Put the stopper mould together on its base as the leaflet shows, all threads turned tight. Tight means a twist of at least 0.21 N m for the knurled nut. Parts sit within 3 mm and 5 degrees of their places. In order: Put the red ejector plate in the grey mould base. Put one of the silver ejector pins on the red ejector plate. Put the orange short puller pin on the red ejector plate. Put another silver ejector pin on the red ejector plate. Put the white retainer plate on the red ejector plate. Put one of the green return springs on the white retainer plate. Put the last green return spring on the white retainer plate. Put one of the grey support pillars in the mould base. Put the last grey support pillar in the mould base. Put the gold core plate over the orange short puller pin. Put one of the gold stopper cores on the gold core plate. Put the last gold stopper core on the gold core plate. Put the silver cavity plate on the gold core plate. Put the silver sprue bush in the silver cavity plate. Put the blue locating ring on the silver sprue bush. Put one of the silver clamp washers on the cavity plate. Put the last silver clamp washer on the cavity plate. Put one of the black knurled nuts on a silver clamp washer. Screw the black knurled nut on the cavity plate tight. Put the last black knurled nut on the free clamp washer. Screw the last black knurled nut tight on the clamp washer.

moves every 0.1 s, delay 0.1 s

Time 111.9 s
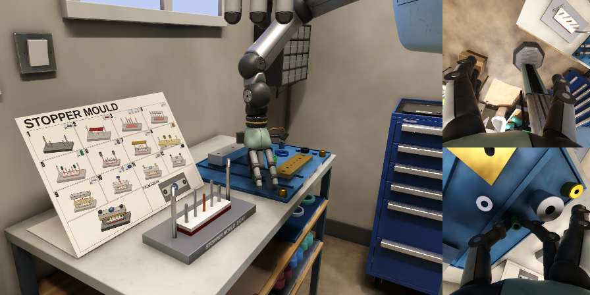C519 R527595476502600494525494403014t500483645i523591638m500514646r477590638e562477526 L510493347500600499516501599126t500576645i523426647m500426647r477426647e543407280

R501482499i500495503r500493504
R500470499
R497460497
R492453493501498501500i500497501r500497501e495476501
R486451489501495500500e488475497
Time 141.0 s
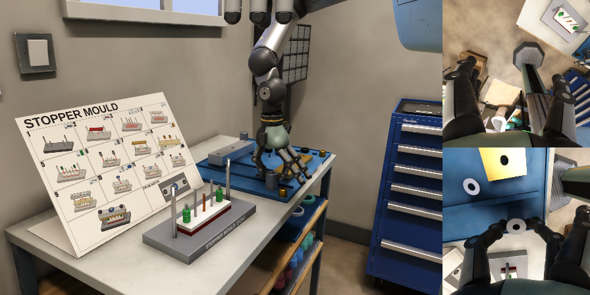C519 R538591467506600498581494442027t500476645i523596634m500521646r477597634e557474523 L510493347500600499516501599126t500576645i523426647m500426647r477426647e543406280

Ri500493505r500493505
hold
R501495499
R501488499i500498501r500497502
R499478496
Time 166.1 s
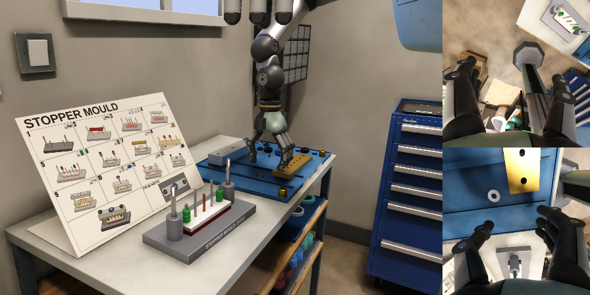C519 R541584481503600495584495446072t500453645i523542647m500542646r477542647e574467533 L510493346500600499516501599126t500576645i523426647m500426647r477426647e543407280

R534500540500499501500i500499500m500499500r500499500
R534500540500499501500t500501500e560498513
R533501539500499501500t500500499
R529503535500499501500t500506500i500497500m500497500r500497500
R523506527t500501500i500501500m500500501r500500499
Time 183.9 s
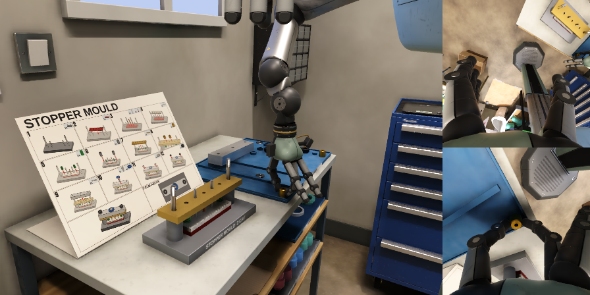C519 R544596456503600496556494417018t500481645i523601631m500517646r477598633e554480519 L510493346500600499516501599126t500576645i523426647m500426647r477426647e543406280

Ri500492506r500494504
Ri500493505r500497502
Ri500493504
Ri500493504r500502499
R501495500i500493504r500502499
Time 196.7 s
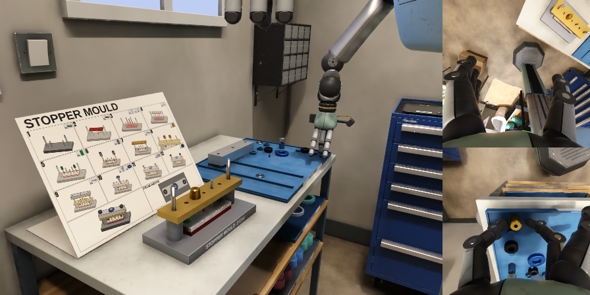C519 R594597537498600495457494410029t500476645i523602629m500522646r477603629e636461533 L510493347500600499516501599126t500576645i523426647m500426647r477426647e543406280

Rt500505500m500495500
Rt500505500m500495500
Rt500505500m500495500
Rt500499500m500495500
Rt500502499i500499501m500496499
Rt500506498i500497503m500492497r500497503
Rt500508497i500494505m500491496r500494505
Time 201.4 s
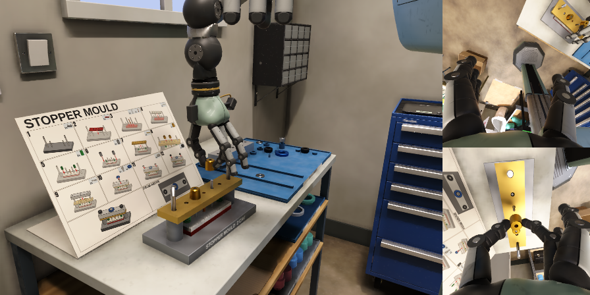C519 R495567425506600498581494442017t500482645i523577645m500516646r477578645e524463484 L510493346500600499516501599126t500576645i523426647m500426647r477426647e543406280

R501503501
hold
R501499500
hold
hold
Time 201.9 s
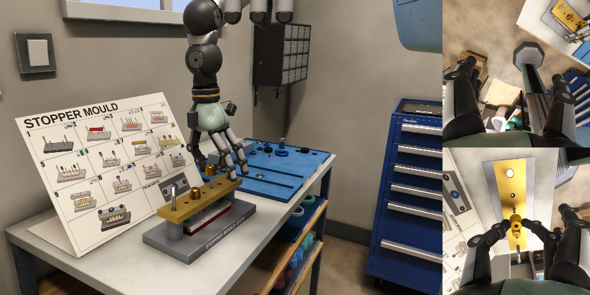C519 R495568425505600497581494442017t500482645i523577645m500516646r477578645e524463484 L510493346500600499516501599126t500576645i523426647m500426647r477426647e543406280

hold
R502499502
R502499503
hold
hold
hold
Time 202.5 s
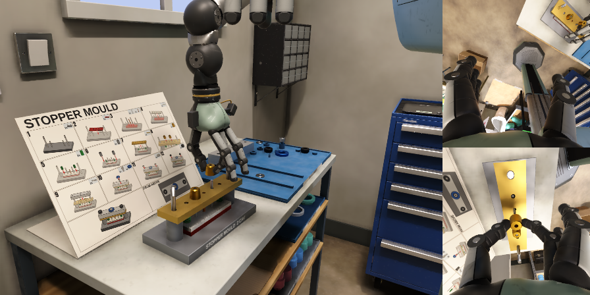C519 R495568425505600497581494442017t500482645i523577645m500516646r477578645e524463484 L510493346500600499516501599126t500576645i523426647m500426647r477426647e543406280

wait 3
R503503503
R503508504500499500500
R503509504
R502508502
R502507501
R501507500
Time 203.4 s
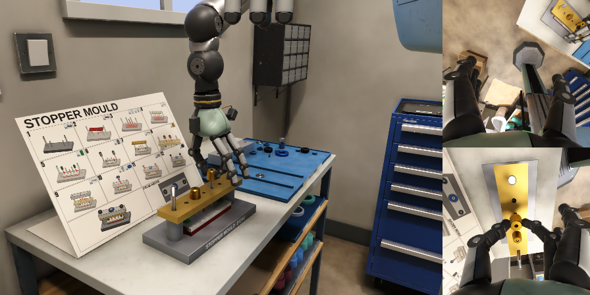C519 R496572426505600497581494442017t500482645i523577645m500516646r477578645e524466484 L510493346500600499516501599126t500576645i523426647m500426647r477426647e543406280

R501509500
R501510501
R501507501
R501504501
R502501501500500500500
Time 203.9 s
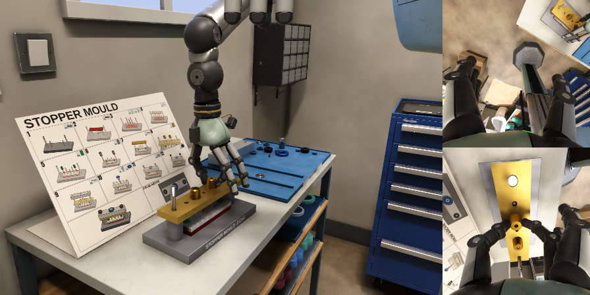C519 R496577426505600498581494442017t500482645i523577645m500516646r477578645e524469483 L510493346500600499516501599126t500576645i523426647m500426647r477426647e543406280

hold
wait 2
Rt500503499m500495498
Rt500501500m500499500
Rt500499500m500501500
Rt500499500
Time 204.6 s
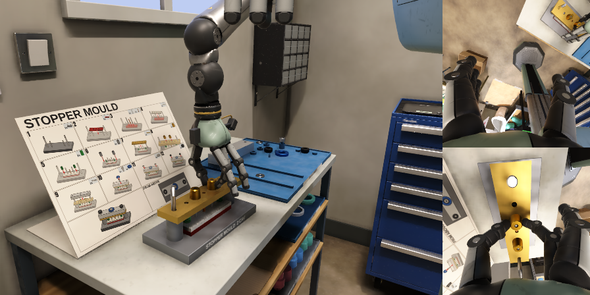C519 R496577426505600498581494442021t500480645i523577645m500518647r477578645e524469483 L510493346500600499516501599126t500576645i523426647m500426647r477426647e543406280

Rt500499500m500501500
Rt500498500i500502499m500501500r500502499
Rt500495500i500505498m500505500r500505498
Rt500494500i500514493m500506500r500513493
Rt500496500i500515492r500514492
Ri500513492r500513491
Ri500512492r500512492
Ri500509493r500509493
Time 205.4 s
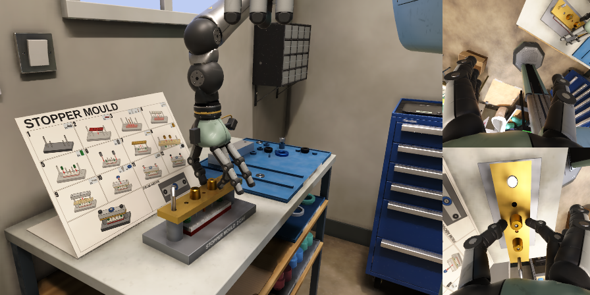C519 R496577426505600498581494442032t500475645i523594636m500524647r477594636e524469483 L510493346500600499516501599126t500576645i523426647m500426647r477426647e543406280

Ri500506495r500506495
Ri500503497r500502498
R501497500r500502498
R501493500i500501499
R501491501
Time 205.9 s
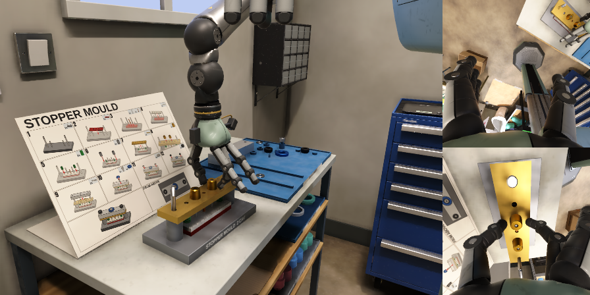C519 R496577426505600498581494442032t500475645i523602630m500524647r477598633e524468484 L510493346500600499516501599126t500576645i523426647m500426647r477426647e543406280

R501493501
R501495501r500503498
hold
Rr500504496
Rr500504497
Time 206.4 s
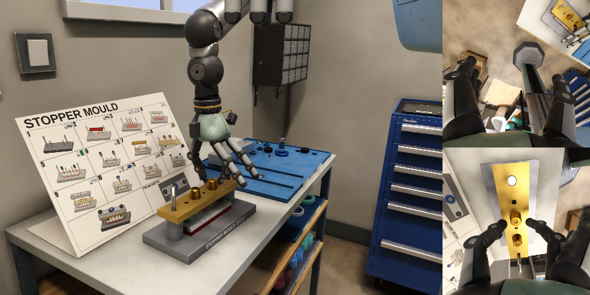C519 R496574426505600498581494442032t500475645i523602629m500524647r477599632e524467484 L510493346500600499516501599126t500576645i523426647m500426647r477426647e543406280

hold
Rt500497501i500499501m500502501r500501500
Rt500485504i500492506m500514503r500493506
Rt500471504i500482512m500529503r500482512
Rt500460501i500476515m500542500r500476515
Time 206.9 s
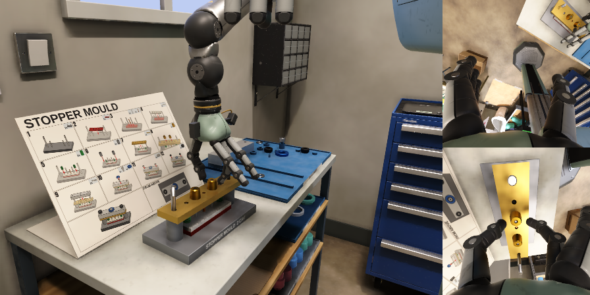C519 R496574426505600498581494442047t500467648i523598633m500532649r477598633e524467484 L510493346500600499516501599126t500576645i523426647m500426647r477426647e543406280

Rt500464497i500480511m500533497r500482509
Rm500522495r500491503
Rt500486496i500494503m500510497
Rr500499499
hold
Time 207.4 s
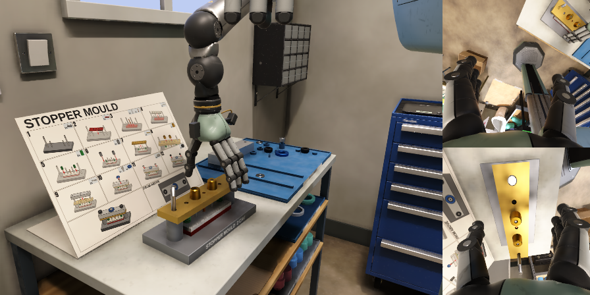C519 R496574426505600498581494442126t500428646i523575646m500573647r477575646e524467484 L510493346500600499516501599126t500576645i523426647m500426647r477426647e543406280

R501495501t500501499i500496500m500496500r500496500
R501487501t500506499i500492500m500492500r500493500
R502477505t500509499i500490500m500490500r500491500
R504466513t500510500i500490500m500490500r500490500e504477514
R506468526t500509500i500490500m500490500r500490500e509476524
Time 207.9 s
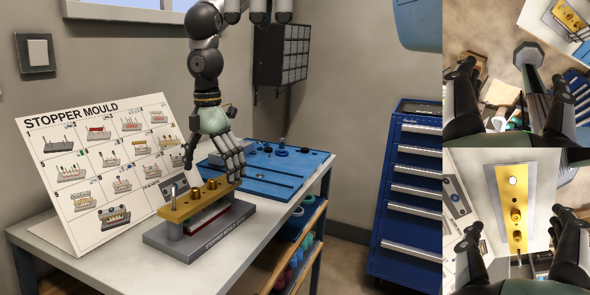C519 R496567428505600498581494442113t500433645i523564647m500564647r477565647e525461488 L510493346500600499516501599126t500576645i523426647m500426647r477426647e543406280

R507480541500499500500t500508500i500490500m500489500r500490500
R508494551499499500500t500506500i500489500m500489500r500489500
R508504555499499501500t500506500i500489500m500489500r500489500
R509511555t500507500i500489500m500489500r500489500
R509512553500499501500t500508499i500496500m500496500r500495500e526501531
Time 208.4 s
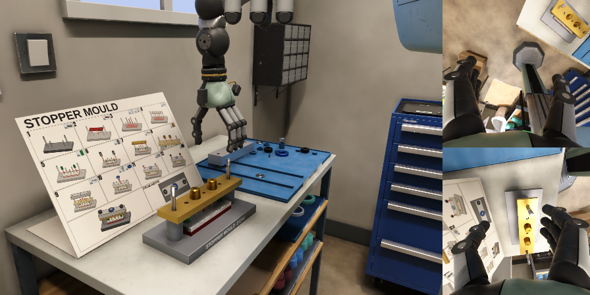C519 R500561452504600497582495443087t500443646i523548647m500548647r477549647e538457508 L510493346500600499516501599126t500576645i523426647m500426647r477426647e543406280

R508511553500499501500t500509499i500496500m500496500r500495500
R508510553499499501500t500509500i500496500m500497500r500496500
R509511553t500499500i500499500m500499500r500499500
R509511552500499501500t500502500i500497500m500496500r500497500
R509512554t500501500i500498500m500498500r500498500e524500517
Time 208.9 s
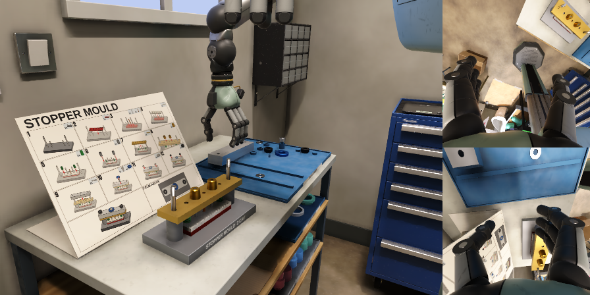C519 R504568481503600495583495445074t500451645i523543647m500543647r477543647e555459523 L511493346500600499516501599126t500576645i523426647m500426647r477426647e543406280

R509511553500499501500t500505500m500499500
R508510552500498501500t500505500
R509511553t500501500
R509511552499499501500t500503500i500498500m500498500r500498500
R508511552t500501500i500500499m500500499r500500501
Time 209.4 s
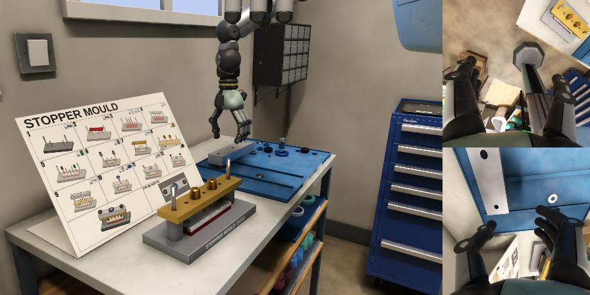C519 R509575511503600495585495447068t500455645i523541647m500541647r477541647e567460531 L510493347500600499516501599126t500576645i523426647m500426647r477426647e543406280

R508512548t500502500i500499500m500499500r500499500
R507513541500499501500i500501500m500501500r500501500
R505514529
R504515516
R502513506
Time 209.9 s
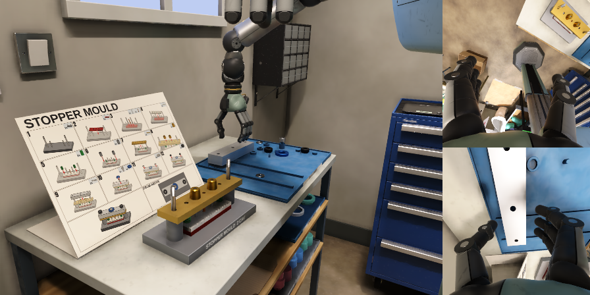C519 R513582533502600493586495448066t500457645i523541647m500541647r477541647e570464531 L511493347500600499516501599126t500576645i523426647m500426647r477426647e543406280

R501509501
R500503499
hold
R501499499
hold
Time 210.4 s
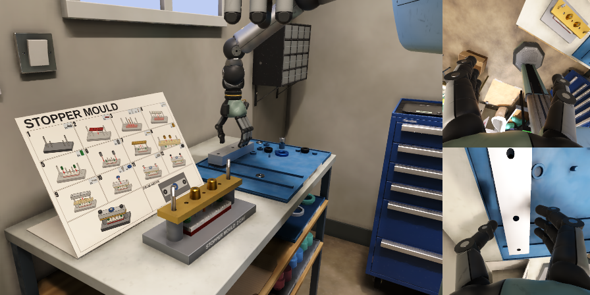C519 R513586534501600494585495448066t500457645i523541647m500541647r477541647e569466531 L511493347500600499516501599126t500576645i523426647m500426647r477426647e543406280

hold
hold
R501499498
R501498497
R501498497
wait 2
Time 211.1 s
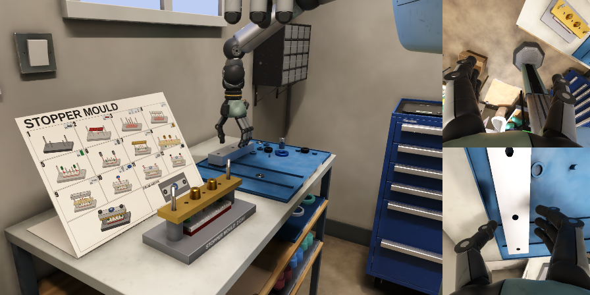C519 R513586533501600494585495448066t500457645i523541647m500541647r477541647e569466531 L510493347500600499516501599126t500576645i523426647m500426647r477426647e543406280

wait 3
R501506499
R501512499501501500500
R501514499
R500513499
R501509499
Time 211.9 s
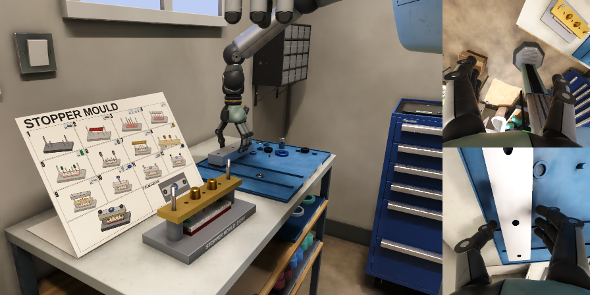C519 R512592533502600494585496447066t500457645i523541647m500541647r477541647e567469529 L510493347500600499516501599126t500576645i523426647m500426647r477426647e543406280

R501505499
hold
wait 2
Rt500503500i500497500m500497500r500497500
Rt500505500i500495500m500495500r500495500
Rm500495500
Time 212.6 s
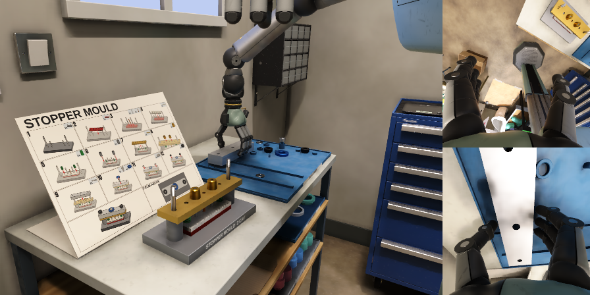C519 R512594533501600494585496448064t500458645i523540647m500539647r477540647e566470529 L511493347500600499516501599126t500576645i523426647m500426647r477426647e543406280

Rt500505500i500495500m500495500r500495500
Rt500505500i500495500m500495500r500495500
Rt500505500i500495500m500495500r500495500
Rt500502500i500499500m500499500r500499500
R501499500t500512498i500494499m500494499r500494499
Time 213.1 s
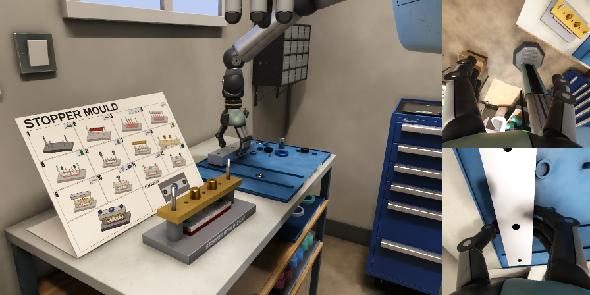C519 R512594533501600494585496448052t500464645i523534647m500534647r477534647e566470529 L511493347500600499516501599126t500576645i523426647m500426647r477426647e543406280

Rt500524493i500488497m500488497r500488497
Rt500533488i500482496m500482496r500482496
hold
Rt500532489i500481496m500481496r500481496
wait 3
R501491499
R501482499
R499468496
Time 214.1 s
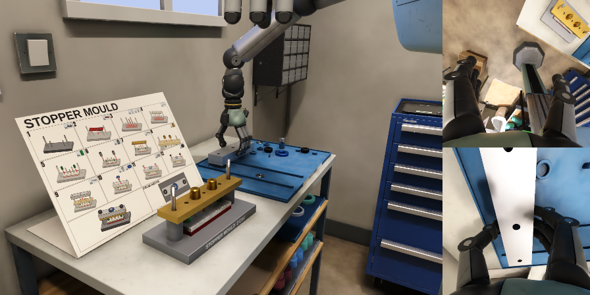C519 R513593533502600494585495448050t500466645i523533647m500533647r477533647e567469530 L510493347500600499516501599126t500576645i523426647m500426647r477426647e543406280

R500453492
R500448482
R499449472
R498458462501500500500
R496468454501501500500
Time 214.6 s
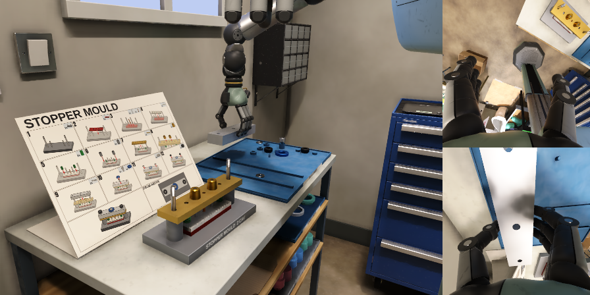C519 R512570525501600495585496447050t500466645i523533647m500533647r477533647e575459534 L511493347500600499516501599126t500576645i523426647m500426647r477426647e543406279

R497479449
R497485447500501499500
R497488445e476495489
R498490445500501500500e474494487
R498489445
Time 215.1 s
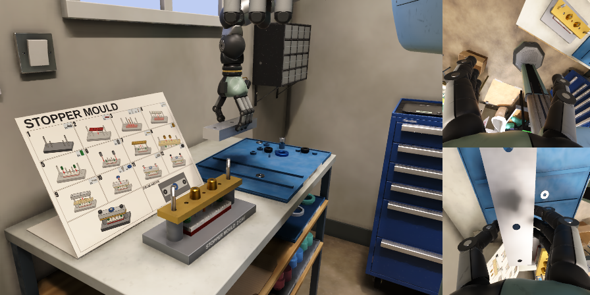C519 R509562497502600496584497446050t500466645i523533647m500533647r477533647e565456529 L510493347500600499516501599126t500576645i523426647m500426647r477426647e543406280

R499490445
R498490445501501500500
R498491446501501499500
R497490446
R498490446500501499500e466497470
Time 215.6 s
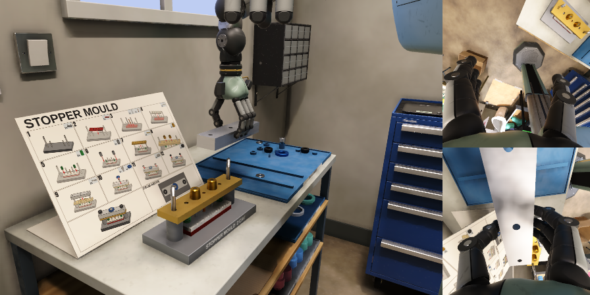C519 R507559467502600497583497444050t500466645i523533647m500533647r477533647e548457518 L510493347500600499516501599126t500576645i523426647m500426647r477426647e543406280

R498490446e466498466 Le498499501
R498490446e469498465
R499490446500501500500e470497462
R499489447e472492458
R498490447500501500500e473489453 Le498502502
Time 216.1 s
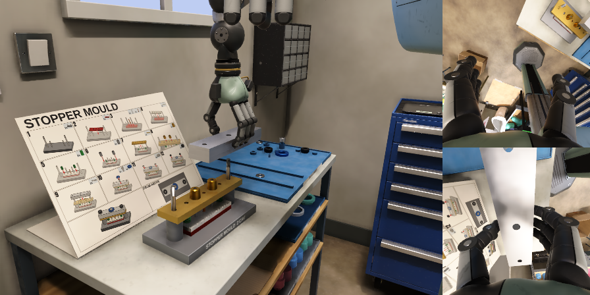C519 R505555438503600498582497443050t500466645i523533647m500533647r477533647e531455498 L510492346500600499516501599126t500576645i523426647m500426647r477426647e543406280

R499491449e477493453 Le497502502
R498493456e482498460 Le497499502
R499498465500500500500e487503466 Le498499502
R500504478e492504477
R501509489
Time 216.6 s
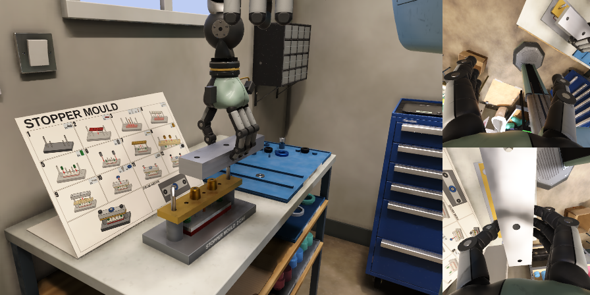C519 R503555413503600499582497442050t500466645i523533647m500533647r477533647e521454477 L510493346500600499516501599126t500576645i523426647m500426647r477426647e543406280

R502508497
R502503500
R501499501
R501497501500501500500
hold
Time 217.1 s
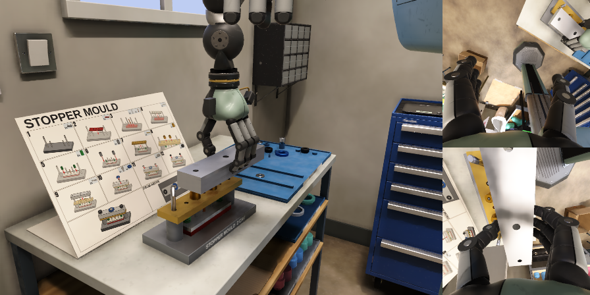C519 R503559411503600499581497442050t500466645i523533647m500533647r477533647e521457476 L510493346500600499516501599126t500576645i523426647m500426647r477426647e543406280

hold
R502496501
hold
R502496502
R503496503
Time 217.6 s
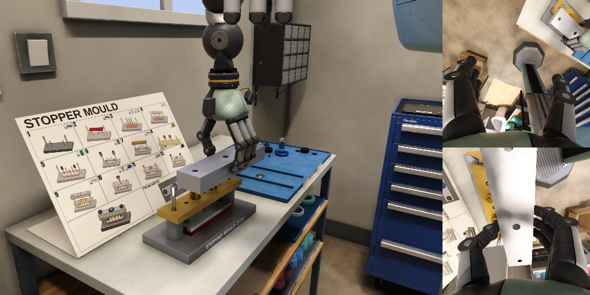C519 R503559412503600499581497441050t500466645i523533647m500533647r477533647e521457476 L510493346500600499516501599126t500576645i523426647m500426647r477426647e543406280

hold
hold
hold
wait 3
R497497504
R492498508
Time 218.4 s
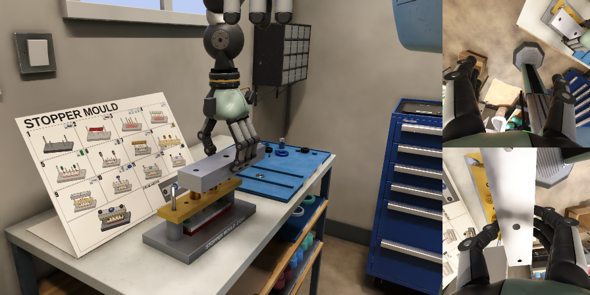C519 R503559412503600499581497442050t500466645i523533647m500533647r477533647e521457477 L510493346500600499516501599126t500576645i523426647m500426647r477426647e543406280

R489499510
R488499510
R488499509
R489498509
R489498509
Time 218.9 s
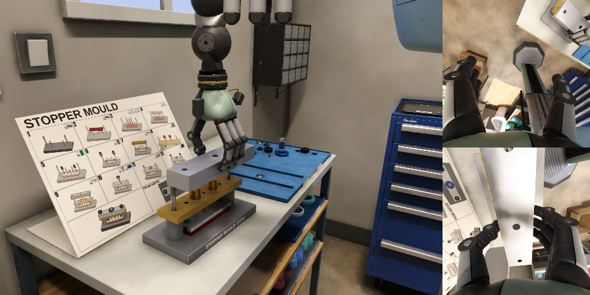C519 R496560417503600499581497442050t500466645i523533647m500533647r477533647e522457478 L510493346500600499516501599126t500576645i523426647m500426647r477426647e543406280

R489498509
R492500507
R495502505
R498504503
R500506501
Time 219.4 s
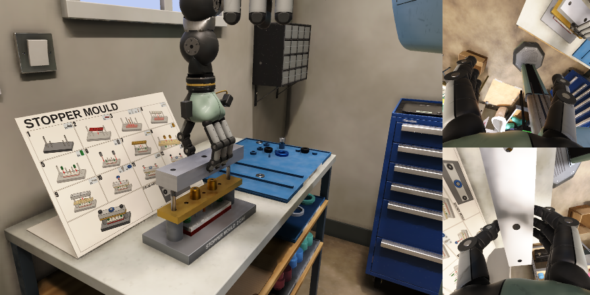C519 R491563420503600499581497441050t500466645i523533647m500533647r477533647e522459479 L510493346500600499516501599126t500576645i523426647m500426647r477426647e543406279

R502513501
R502519501
R502520501
R501516501
R501509501
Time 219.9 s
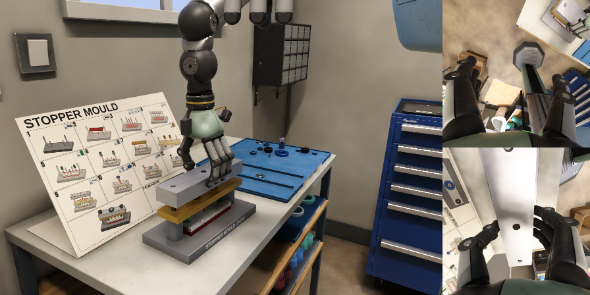C519 R491573420503600499581497441050t500466645i523533647m500533647r477533647e521466477 L510493346500600499516501599126t500576645i523426647m500426647r477426647e543406279

R501502500
hold
R502497501
hold
hold
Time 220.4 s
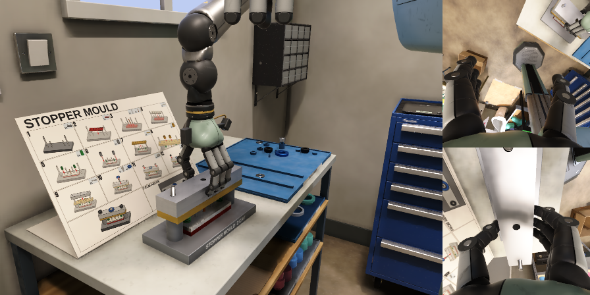C519 R491576420503600499581497442050t500466645i523533647m500533647r477533647e521467476 L510493346500600499516501599126t500576645i523426647m500426647r477426647e543406279

R502500501t500528493i500487499m500484497r500487499
Rt500511501i500504502m500497502r500504502
R502499501501500500500t500488506i500535501m500516504r500535501
Rt500465502i500559488m500534501r500562486
Rt500460498i500555484m500536498
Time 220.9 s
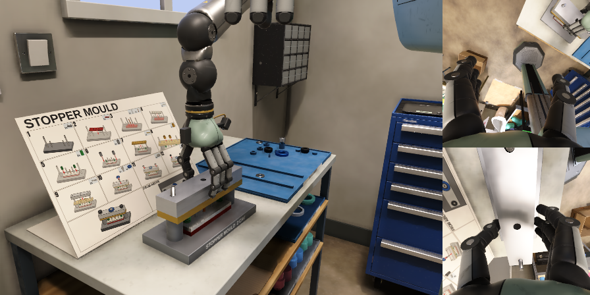C519 R491576420503600499581497442077t500455650i523565648m500549651r477566648e521467476 L510493346500600499516501599126t500576645i523426647m500426647r477426647e543406280

Ri500536482m500525496r500535482
hold
Ri500506494r500508494
Rt500496498
R501495501t500501499i500504496m500497500
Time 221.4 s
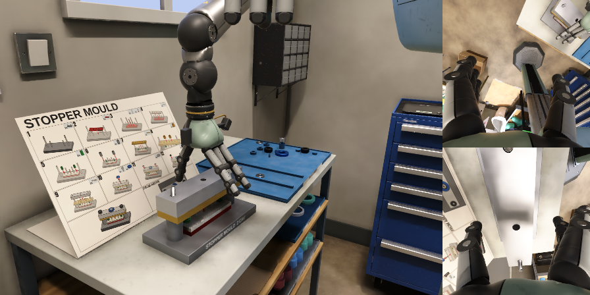C519 R491576420503600500581497441126t500426646i523598633m500574647r477602629e521467476 L510493346500600499516501599126t500576645i523426647m500426647r477426647e543406280

R501488501t500505499m500493499
R502477505t500509500m500491500e501484507
R505466512t500510500m500490500e504475515
R508466524t500510500m500490500
R511477539t500508500m500489500
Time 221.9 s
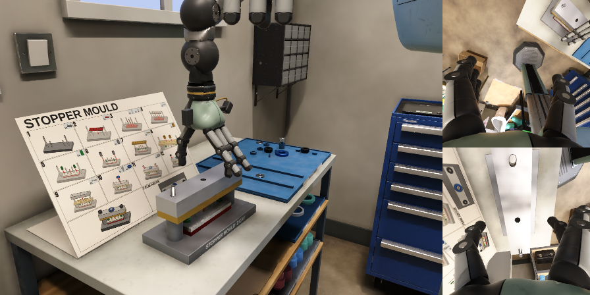C519 R493563426503600500581498441105t500437646i523598633m500560647r477603629e523457483 L510493346500600500516501599126t500576645i523426647m500426647r477426647e543406280

R513490549500500501500t500506499m500489499
R514501552t500506500m500489500
R514507552t500506500m500489500
R514508552t500508500m500489500e525500537
R515508551t500509500m500489500e527499535
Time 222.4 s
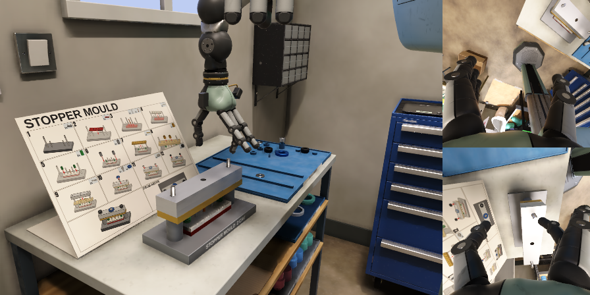C519 R500563453502600499581498441080t500446645i523598633m500543647r477603629e536455506 L510493347500600499516501599126t500576645i523426647m500426647r477426647e543406280

R516508551501500501500t500509499m500489500e529499534
R516508550t500509499m500488500e530501531
R517508552t500509500m500488500e531501528
R518509551t500509500m500495500
R520509549t500509500m500495500
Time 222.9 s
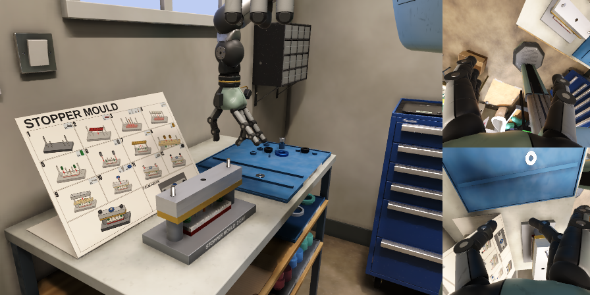C519 R509568481501600500581499442052t500458645i523598633m500528647r477603629e554456523 L511493346500600499516501599126t500576645i523426647m500426647r477426647e543406280

R522509548t500510500e539510524 Le499500502
R523508549t500511500
R524508548t500503500i500504496m500494499
R525508547500500500500t500512497i500502498m500480493r500497502
R526508546t500502500i500505496m500501500r500499500
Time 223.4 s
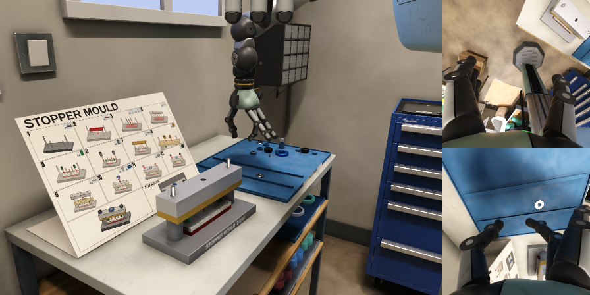C519 R522573508502600499581498442031t500470645i523598634m500518645r477602630e576459534 L511493347500600499516501599126t500576645i523426647m500426647r477426647e543406280

R528508545t500502500m500505501r500501499e535507510
R529508544500500499500t500501501i500504496m500511503e535507508
R531508544i500503497e531504506
R531508543i500503497
R532507541500500499500
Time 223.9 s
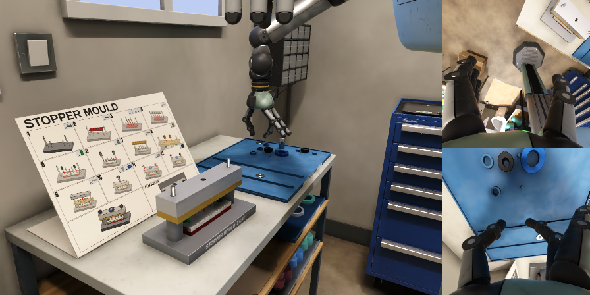C519 R538578532503600498581497442034t500473645i523599632m500525646r477603629e596462538 L511493347500600499516501599126t500576645i523426647m500426647r477426647e543406280

R533507540
R534508540
R532507537500501499500i500504496
R530506534
R524505527500500499500
